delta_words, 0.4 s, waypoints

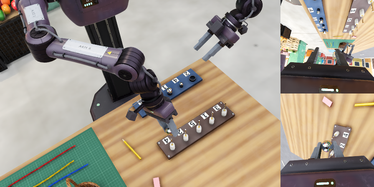R -22 815 457, 31 90 -31, -64 44 64, 34. L 109 716 702, -74 61 -29, 37 0 -93, 50. Camera 951, -12 79 60, 99 15 0

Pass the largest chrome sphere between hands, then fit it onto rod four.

R down 24 near 6 tipaway 0 close 34 L right 0 tipaway 0
